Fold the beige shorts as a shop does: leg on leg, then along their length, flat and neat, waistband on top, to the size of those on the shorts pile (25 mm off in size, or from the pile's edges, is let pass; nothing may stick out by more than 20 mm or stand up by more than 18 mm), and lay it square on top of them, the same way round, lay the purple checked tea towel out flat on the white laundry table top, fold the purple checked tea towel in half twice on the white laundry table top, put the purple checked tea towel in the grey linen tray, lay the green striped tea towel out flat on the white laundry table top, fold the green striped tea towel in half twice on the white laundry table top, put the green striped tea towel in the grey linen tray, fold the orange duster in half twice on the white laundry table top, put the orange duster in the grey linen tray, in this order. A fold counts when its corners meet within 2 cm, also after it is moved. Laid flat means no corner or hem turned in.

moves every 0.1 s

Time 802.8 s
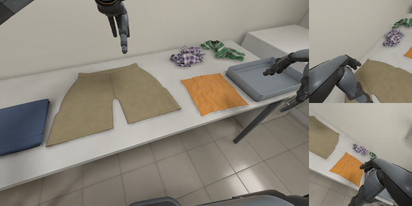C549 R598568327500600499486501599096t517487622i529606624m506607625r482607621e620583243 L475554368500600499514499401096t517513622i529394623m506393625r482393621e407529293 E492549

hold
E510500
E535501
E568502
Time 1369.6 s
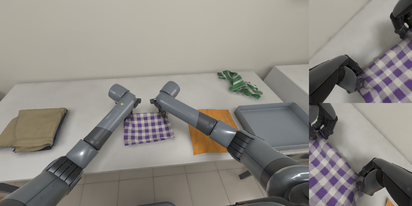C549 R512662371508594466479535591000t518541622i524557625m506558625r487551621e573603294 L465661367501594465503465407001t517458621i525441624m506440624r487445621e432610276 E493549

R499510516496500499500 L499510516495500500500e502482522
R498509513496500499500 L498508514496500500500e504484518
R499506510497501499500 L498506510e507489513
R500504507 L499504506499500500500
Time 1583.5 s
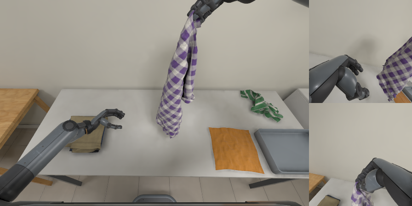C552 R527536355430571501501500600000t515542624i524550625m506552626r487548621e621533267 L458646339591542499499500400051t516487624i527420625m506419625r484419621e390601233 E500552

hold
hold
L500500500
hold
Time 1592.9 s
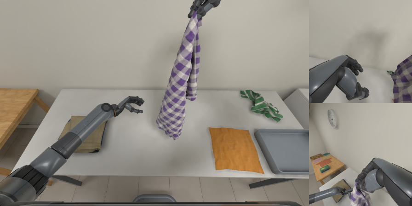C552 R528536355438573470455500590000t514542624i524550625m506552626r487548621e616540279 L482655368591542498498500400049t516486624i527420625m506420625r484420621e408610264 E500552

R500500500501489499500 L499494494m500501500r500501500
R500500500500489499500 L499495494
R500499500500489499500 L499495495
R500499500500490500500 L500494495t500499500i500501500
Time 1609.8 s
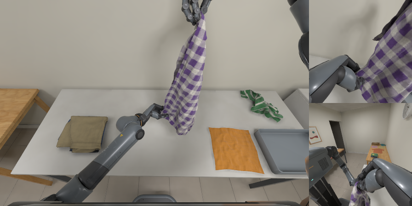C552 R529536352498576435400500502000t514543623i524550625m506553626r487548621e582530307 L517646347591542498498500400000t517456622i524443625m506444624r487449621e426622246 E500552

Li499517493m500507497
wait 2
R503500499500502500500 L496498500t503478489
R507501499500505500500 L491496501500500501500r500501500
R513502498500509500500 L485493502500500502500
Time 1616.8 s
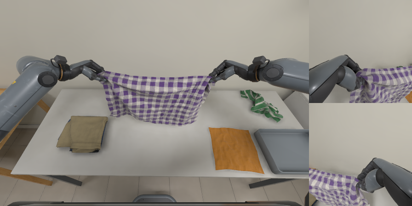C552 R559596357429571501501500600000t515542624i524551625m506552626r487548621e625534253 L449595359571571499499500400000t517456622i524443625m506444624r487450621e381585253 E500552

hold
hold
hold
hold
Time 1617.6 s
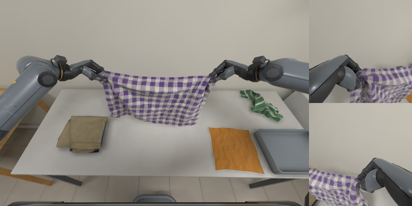C552 R559596358429571501501500600000t515542624i524551625m506552626r487548621e625534253 L449595359571571499499500400000t517456622i524443625m506444624r487450621e381585253 E500552

R501496511500501500500 L500496511
R501495518 L500495518501500500500
R501494522501501500500e498505514 L499494523501499500500
R502493525e497504516 L498493525501499500500
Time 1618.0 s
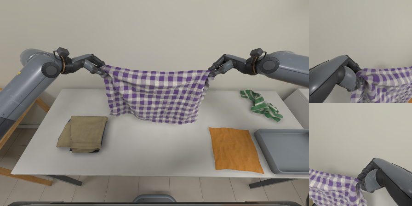C552 R560594366429571502502499600000t515542624i524551625m506552626r487548621e624537258 L449593367571571500499501400000t517456622i524443625m506444624r487450621e383585260 E500552

R502492525501501500500 L498493524501499500500
R501492523501502500500 L499493523501499500500
R501492523 L499492523501499500500
R502493522501501500500 L499492523501499501500
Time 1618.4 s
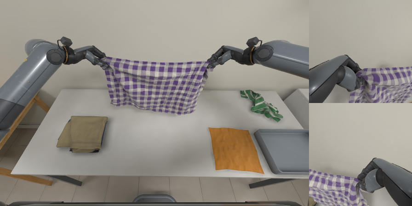C552 R560590377430571504504498600000t515542624i524551625m506552626r487548621e623540265 L449590378571571501500502400000t517456622i524443625m506444624r487450621e386584269 E500552

R502493523501501500500 L499492524
R502492524501501500500 L499493524501498500500
R502492524501501500500 L498493523
R502493523501502500500 L499493523502499500500
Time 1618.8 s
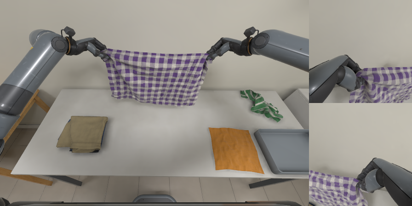C552 R561588386429571505505497600000t515542624i524551625m506552626r487548621e620543273 L448587387571571503502503400000t517456622i524443625m506444624r487450621e390582278 E500552

R501493523 L499492523
R501492523502501500500 L499492523501499500500
R502492523 L498492523
R502492524501502500500e488501519 L499493524501499500500
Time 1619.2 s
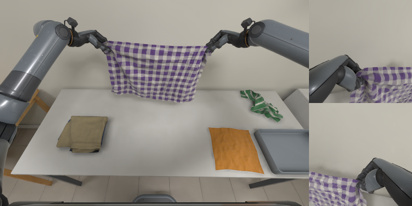C552 R562584398430571507506495600000t515542624i524551625m506552626r487548621e616546281 L448583399570571505502504400000t517456622i524443625m506444624r487450621e396579287 E500552

R502493523 L499493523501498500500e512492517
R502493521501501500500 L499494521e511489515
R501494518501501500500 L498494518501499500500
R501496513 L499496513
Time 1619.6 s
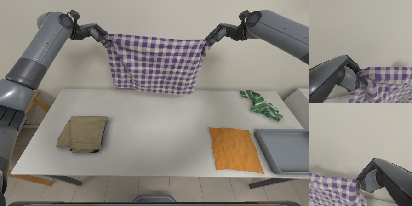C552 R562581407430570509508495600000t515542624i524551625m506552626r487548621e610546288 L448581408571571507504505400000t517456622i524443625m506444624r487450621e401575294 E500552

R501496508 L500496508501499500500
R501498504501501500500 L500498503
L500499500
hold
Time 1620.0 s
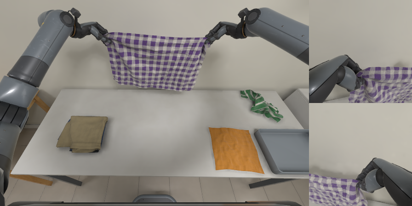C552 R563581408430570510508494599000t515542624i524551625m506552626r487548621e609547290 L447580410570571508505506400000t517456622i524443625m506444624r487450621e402574296 E500552

hold
hold
hold
R500502500 L500502500
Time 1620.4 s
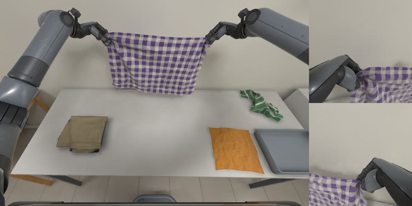C552 R563581408430570510508494599000t515542624i524551625m506552626r487548621e609547290 L448580410570571508505506400000t517456622i524443625m506444624r487450621e402574296 E500552

R500507499e500509500 L500507500e500507500
R500512499e500516500 L500513499e500514500
R500518500e500519500 L499518500e500518500
R500522500e499520501 L500522500e500520500
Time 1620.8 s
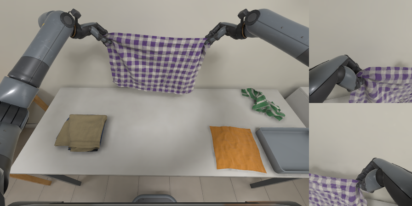C552 R563582408430570510508494599000t515542624i524551625m506552626r487548621e609546290 L447581410570571508505506400000t517456622i524443625m506444624r487450621e402573296 E500552

R500526500e500522501 L500526500e501523499
R500521500e499520501 L500521500e501520500
R500517499e500518500 L500516500e500517500
R500516499e500518500 L500516499e499517500
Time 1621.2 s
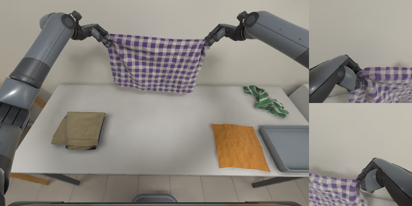C552 R562583408430570510508494599000t515542624i524551625m506552626r487548621e609547290 L448582410570571508505506400000t517456622i524443625m506444624r487450621e403574295 E500552

R500517499e499518501 L499518499e500519500
R500519500e499519501 L499519500e500519500
R500519500e500519500 L500518500e500519500
R500520500e500519500 L500519500e500519500
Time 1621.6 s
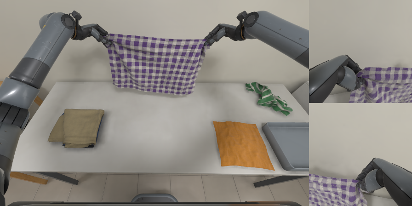C552 R562583408430570510508494599000t515542624i524551625m506552626r487548621e609547290 L447582410570571508505506400000t517456622i524443625m506444624r487450621e403574295 E500552

R501518500e500518500 L500518500e500518500
R500518499e500519500 L500518499e500519500
R500518499e500520500 L500518499e500520500
R500518499e500520500 L500519499e500520500
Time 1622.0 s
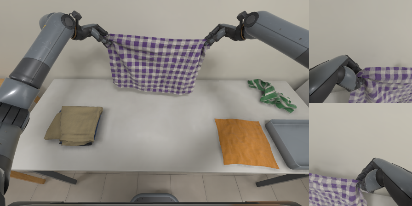C552 R562583408430570510508494599000t515542624i524551625m506552626r487548621e609547290 L447582410570571508505506400000t517456622i524443625m506444624r487450621e403574295 E500552

R500518500e500519501 L500519500e500519500
R500519500e499518501 L500518500e500518500
R500518500e499518501 L500518500e500518500
R500517500e500518500 L500517500e500518500
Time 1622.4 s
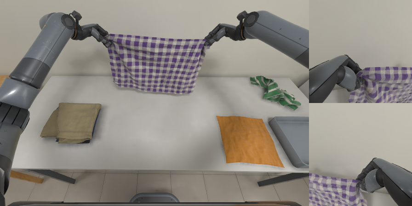C552 R562583408430570510508494599000t515542624i524551625m506552626r487548621e609548290 L448582410570571508505506400000t517456622i524443625m506444624r487450621e403575295 E500552

R500515499e500517500 L500514499e500517501
R500509499e500513500 L500509499e499513501
hold
hold
